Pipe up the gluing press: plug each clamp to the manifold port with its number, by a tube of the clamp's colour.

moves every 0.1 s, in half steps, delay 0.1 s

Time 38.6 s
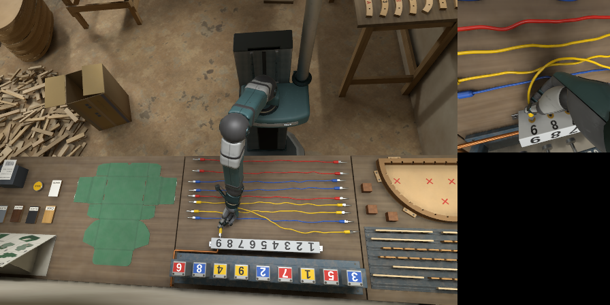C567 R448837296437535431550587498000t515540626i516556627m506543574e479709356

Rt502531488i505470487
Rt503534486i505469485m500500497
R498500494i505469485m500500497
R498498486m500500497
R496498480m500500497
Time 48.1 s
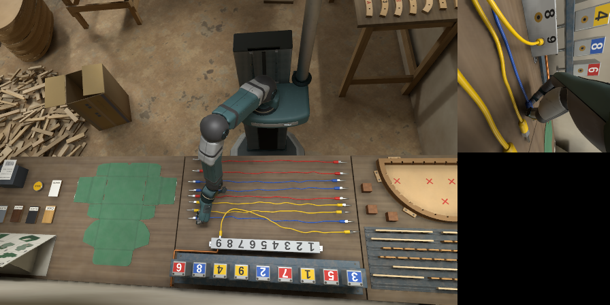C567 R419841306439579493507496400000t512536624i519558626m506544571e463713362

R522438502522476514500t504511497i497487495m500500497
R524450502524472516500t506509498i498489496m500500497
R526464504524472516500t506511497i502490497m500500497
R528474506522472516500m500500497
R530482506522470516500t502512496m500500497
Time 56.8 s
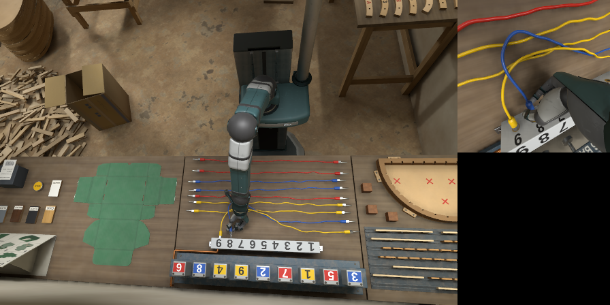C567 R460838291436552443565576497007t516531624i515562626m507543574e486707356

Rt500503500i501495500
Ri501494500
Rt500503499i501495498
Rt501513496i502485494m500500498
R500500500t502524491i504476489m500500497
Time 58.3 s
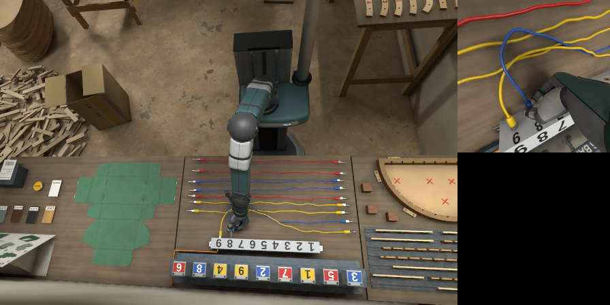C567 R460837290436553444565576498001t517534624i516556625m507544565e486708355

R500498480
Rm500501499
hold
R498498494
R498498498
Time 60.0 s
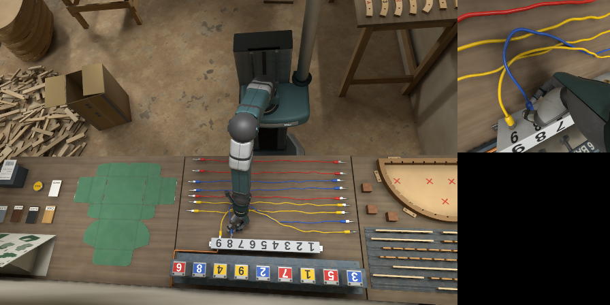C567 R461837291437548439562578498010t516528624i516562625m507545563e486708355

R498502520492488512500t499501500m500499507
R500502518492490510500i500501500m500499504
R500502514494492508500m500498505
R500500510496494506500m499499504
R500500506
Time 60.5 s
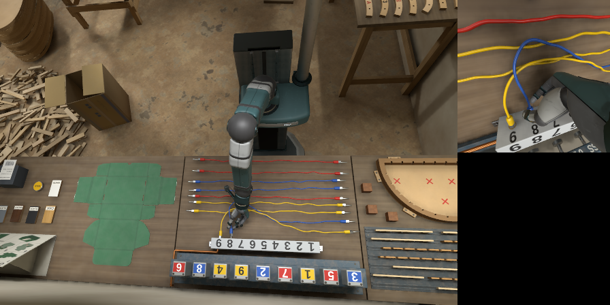C567 R461837295439539431556583498009t515529624i515565625m507542571e486708356

hold
Rm500501502
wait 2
Rt500503500i500496500
Rm500500501
R498500502t500503500i500496500
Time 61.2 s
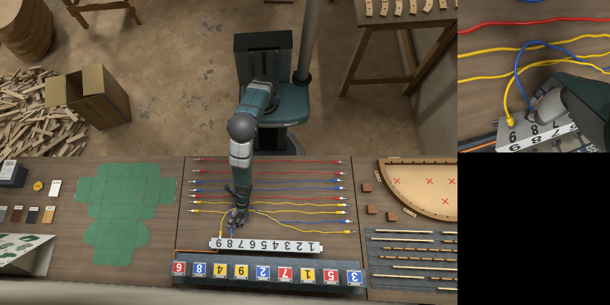C567 R461837295439539431556583498006t515531624i515562625m506543574e486708356

Rt500503500i501495500
hold
Rt500503500i501495500
Ri500495500
Rt499503500i500495500
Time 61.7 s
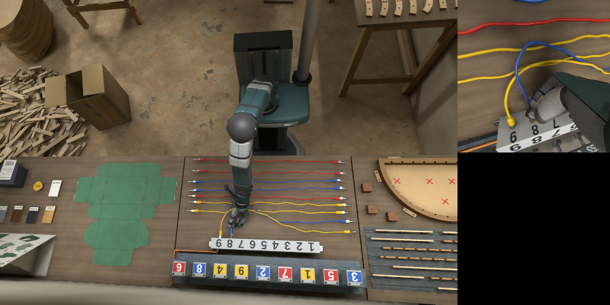C567 R461837295439539431556583498000t516535624i516556626m506543574e485708356

Rt499501501i500494500
R500500498t500498501i501494499
Rt500497500i501492498
Rt501506498i502491497
Rt501517494i503483493m500500497
Rt503525490i505475488
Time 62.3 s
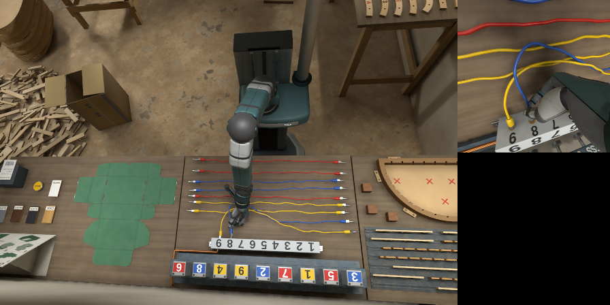C567 R461838295439539431556583498000t515536624i517552626m506543574e486708355

Rt503526489i505473487m500500497
Rm500500497
Rm500500497
Rm500500497
Rm500500497
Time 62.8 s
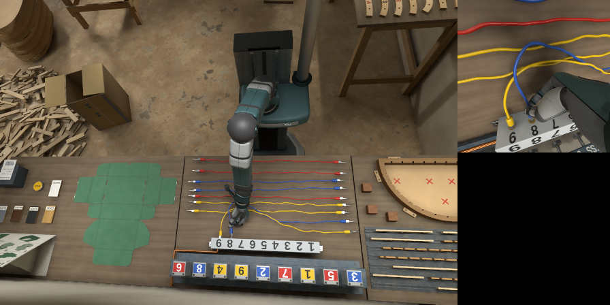C567 R461838295439539431556583498000t516537624i517552626m506543569e486708355

Rm500500497
R498498494m500500497
R496496488m500500497
R494496480m500501498
R494494474t502526489m500501498
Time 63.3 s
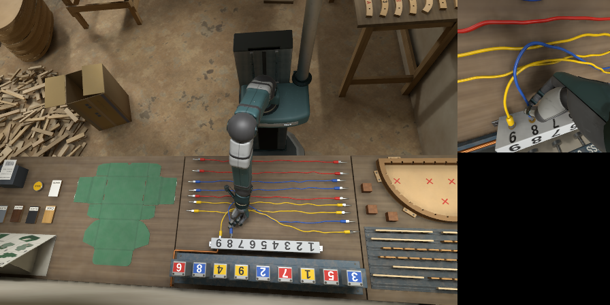C567 R461837294439539431556583498000t516537624i517552626m506544564e486708355

R494494468
R496496462498498502500m500501499
R494494458t502526489
R492492456
R490490456
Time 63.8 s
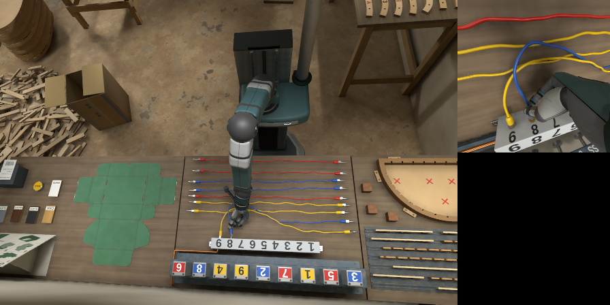C567 R461837293440540431556583499000t516537624i517552626m506545563e486708355

R492494456
hold
R492494456
R492494460
R494496468
R496498476
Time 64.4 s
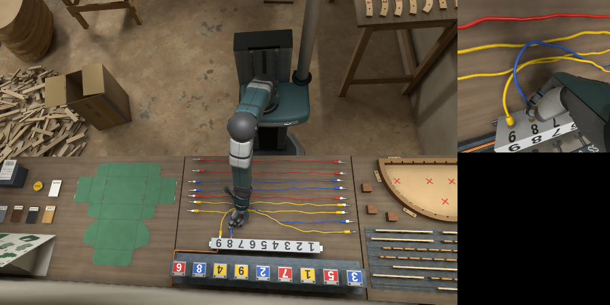C567 R461837293440540431556583499000t517537624i517552626m506545563e486708355

R496500480
R498500482
hold
hold
R498498490
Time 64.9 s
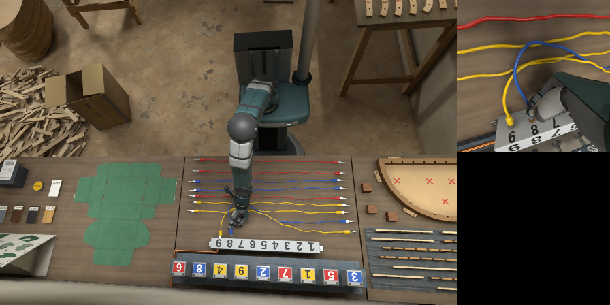C567 R461838294440539431556583498000t517537624i517552626m506545563e486708355

R500500498500500500500t501518493i503482492m500499503
Rt499504498i500499498m500498507
R500500496t499494500i499511499m500499507
Rt499491501i499512499m500500506
R500500498t499489502i499512500m500501504
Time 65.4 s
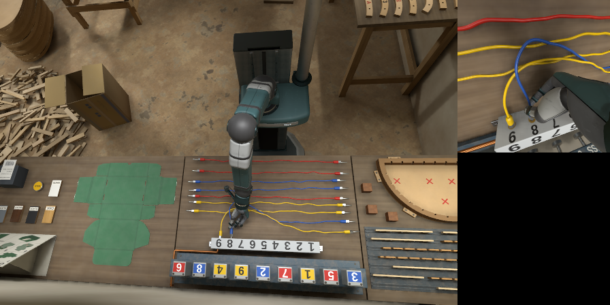C567 R461838293439539431556583498003t516533624i516560625m506544570e486708355

R500500504t499493501i499506500m500500502
R500498508498500500500t500498500i500501500m500500502
R500498506t500501500m500500502
hold
Rm500500501
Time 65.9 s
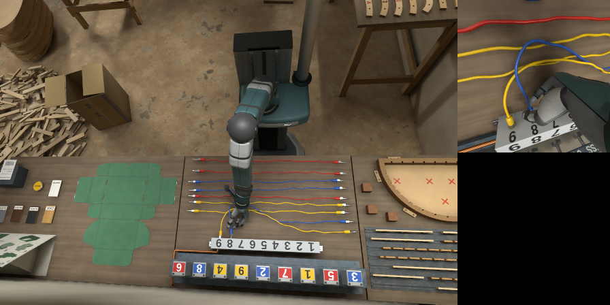C567 R461837295439539431556583497010t515529625i516565625m506544574e486708355

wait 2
Rt500506500i500497501
hold
Rt500506500i500496500
R500500502t500506500i500493500
Rt500505500
Rt500505500i501494500
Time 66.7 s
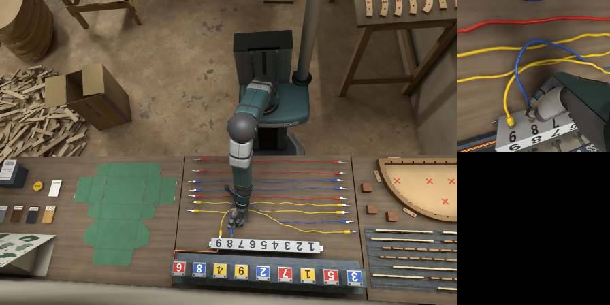C567 R461837295439539431556583497000t515537625i516559626m506544574e486708355

Rt500506500i501493500
Rt500507499i501493499
Rt500508499i501492498
R498500498t500509497i501491497
Rt501519493i503481493m500500497
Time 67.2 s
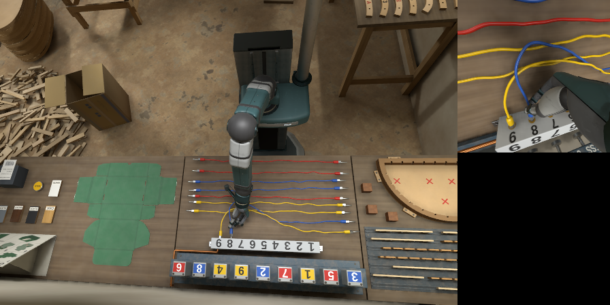C567 R461837295439539431556583497000t515540626i516556627m506544574e486708356

Rt503527487i506472487
Rt503530486i506471486m500500497
Rm500500497
Rm500500497
Rm500500497
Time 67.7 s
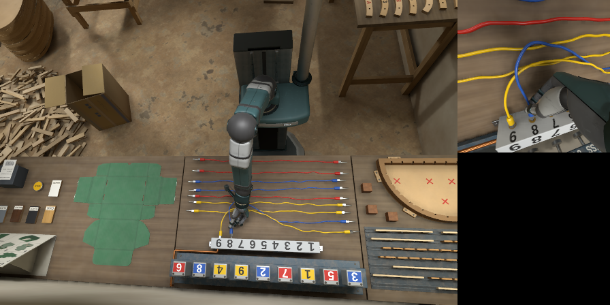C567 R461837295439538431556583497000t515540625i516555626m507544569e486708355

Rm500500497
R500500498m500500497
R498500494m500500497
R498498488m500500497
R496496482
R496496474t503529487m500501498
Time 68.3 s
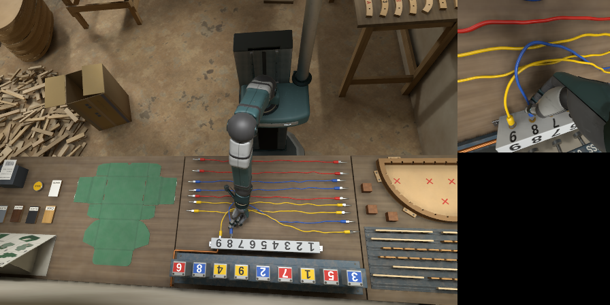C567 R460837294439539431556583498000t516540625i516555626m507544564e486708355

R496496468
R496498462
R496496460498498502500
R494494458
R492496468
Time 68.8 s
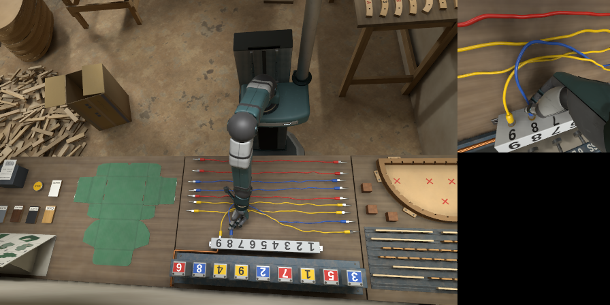C567 R460837291440540431556583499000t516540625i516555626m507545563e486708355

R494496472
hold
hold
R494498476
R496498486
R498500492
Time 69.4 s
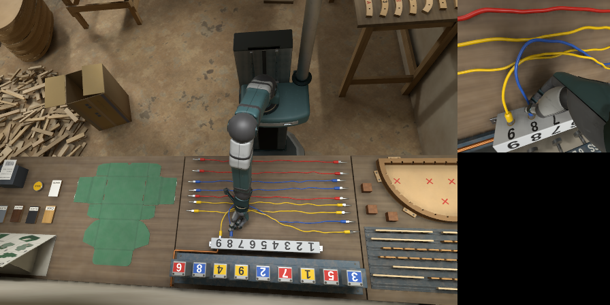C567 R460837291440540431556583499000t516540625i516555626m507545563e486709355

R498502496
R500502498
hold
hold
R498500496
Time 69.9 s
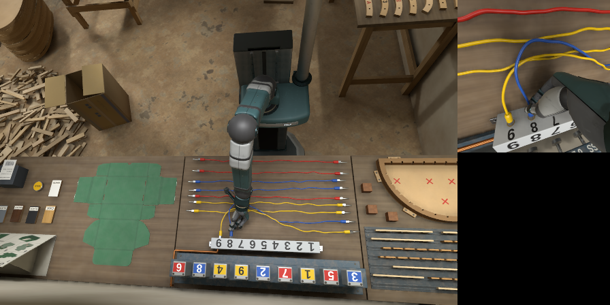C567 R461837292440538430555583498000t516540625i516555626m507545563e486709355

hold
Rt502525489i505474488m500500501
Rt501511495i502488495m500500502
Rt500494499i500504499m500500506
Rt499488500i499509499m500499506
Rt499487500i499511499
Rm500500503
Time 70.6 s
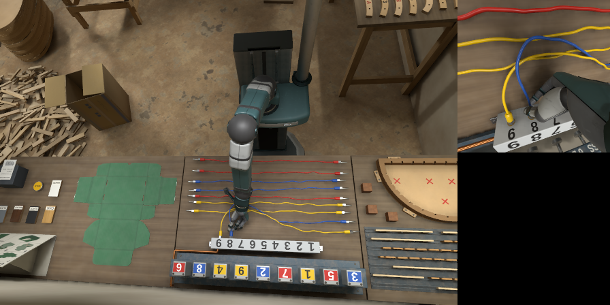C567 R460837291440538430555583498007t515531625i515563625m507544569e486709355

Rt500497500i499503500
Rm500500502
Ri500499500m500500502
hold
R510492504500498500500m499500502
R526478510500496500500
R532460524498496498500
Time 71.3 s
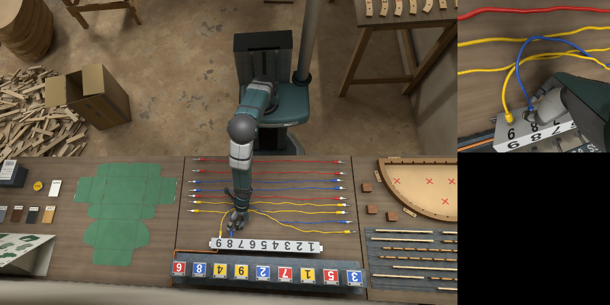C567 R462836292440538430555583498012t515528625i515566625m506544573e487707356

R526444542498502496500m500499501
R508446548494512492500
R486462542490524488500m500500501
R472482534488530484500
R466492526488532484500
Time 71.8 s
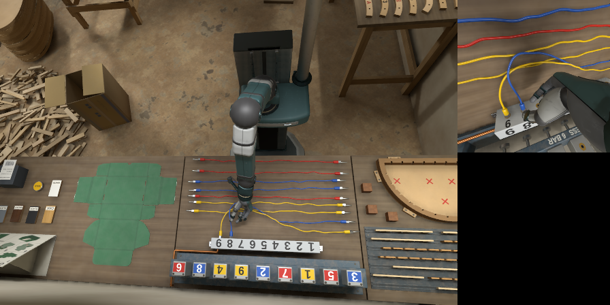C567 R464825302436539434560579488011t515528625i515566625m506543574e488696364

R466494524488532484500
R466494522488532484500
R464496520486532484500
R464496522486532484500
R464496522486532484500
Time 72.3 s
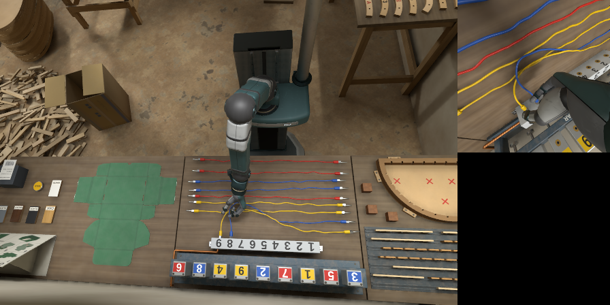C567 R455824308425542449564567462012t515528625i515566625m506544574e484695367

R466496520486532484500
R466496520486530484500
R466496520484530484500
R464496522484532484500
R464496522484532484500
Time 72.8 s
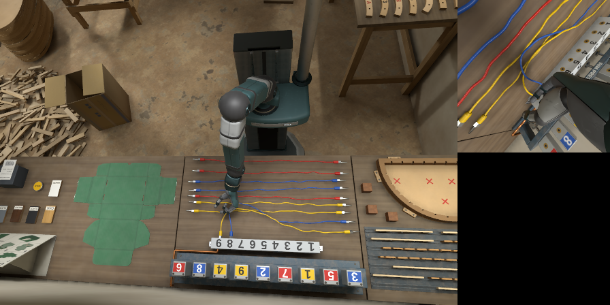C567 R446823314420548465559551437012t515528625i515566625m506544574e479695369

R464494522484530484500
R464496522484530484500
R464496520482530484500
R464496522482530484500
R464496522482530486500
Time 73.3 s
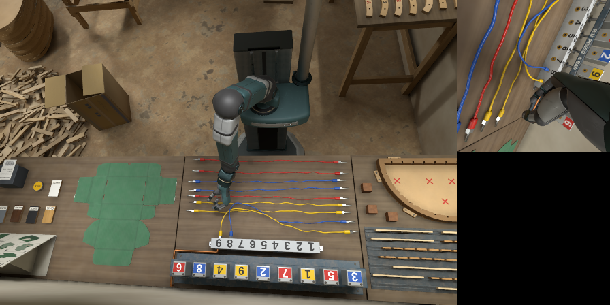C567 R437822319420556479545532416012t515528625i515566625m506544574e474695372

R462496522482528486500
R462498522482528484500
R462502522482530484500
R462506524480530486500
R462510524480528486500
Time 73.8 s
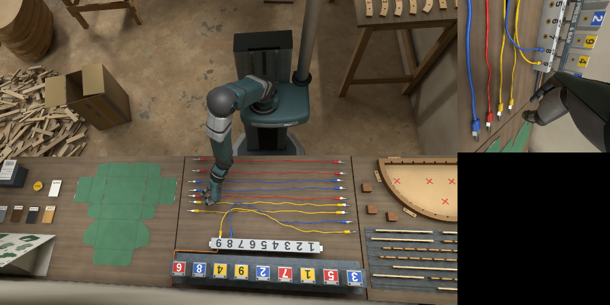C567 R428822325425565489524512404012t515528625i515566625m506544574e469696374

R462516524482526488500
R464524522484524488500
R468532520486520490500
R474540518488516494500
R480538514492512496500
